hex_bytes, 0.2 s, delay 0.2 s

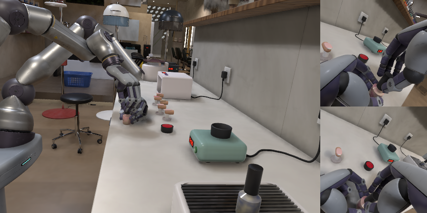R -98 236 856, 2 100 -1, 84 -2 -54, 22, tips 18 33 136, 24 70 137, 5 73 138, -13 67 134. L -95 280 859, -28 45 -85, -95 0 31, 23, tips 17 -30 137, 24 -69 138, 6 -70 137, -11 -28 71. Camera 303, 2 26 97, 100 -8 0

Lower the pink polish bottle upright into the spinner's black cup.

8017E681B5798536A19E47F27FA800800800800800800800800800800800800800800800800EC6800800800800800800800800800800800800
